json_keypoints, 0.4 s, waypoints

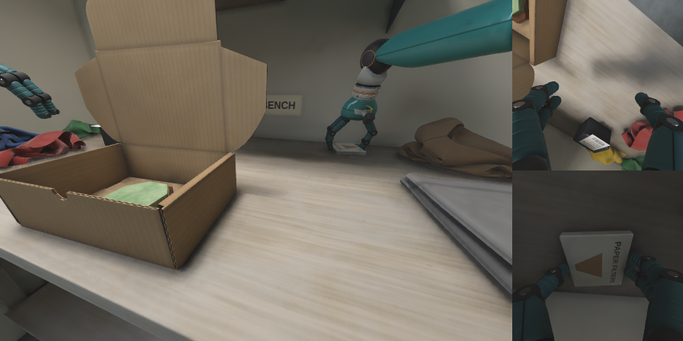R 720 -311 819, 27 -2 -96, 13 99 1, 81, tips 0 -50 146, 12 50 146, -12 47 146. L 518 420 926, 26 -22 -94, -14 95 -26, 110, tips 0 65 146, 12 -63 146, -12 -62 147. Base. Camera 190 -3 962, 92 -3 -39, -4 -100 0
{"right": {"points": [687.2, -308.0, 934.9, 713.3, -361.0, 818.9, 726.3, -260.8, 820.0], "thumb": [0.0, -50.0, 145.6], "index": [11.5, 49.9, 146.4], "middle": [-11.5, 46.5, 146.3]}, "left": {"points": [486.8, 445.8, 1038.6, 509.2, 481.8, 908.8, 527.6, 357.4, 942.9], "thumb": [0.0, 64.6, 145.5], "index": [11.5, -63.2, 146.3], "middle": [-11.5, -62.4, 146.7]}, "base": [0.0, 0.0, 0.000]}

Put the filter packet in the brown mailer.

{"right": {"points": [683.9, -307.7, 955.6, 711.3, -351.3, 839.9, 721.7, -270.7, 840.5], "thumb": [0.0, -39.0, 145.6], "index": [11.5, 40.8, 146.4], "middle": [-11.5, 36.5, 146.3]}, "left": {"points": [487.0, 445.8, 1038.6, 509.3, 481.8, 908.8, 527.7, 357.3, 942.9], "thumb": [0.0, 64.9, 145.4], "index": [11.5, -62.8, 146.1], "middle": [-11.5, -62.6, 146.6]}, "base": [0.1, 0.2, 0.000]}
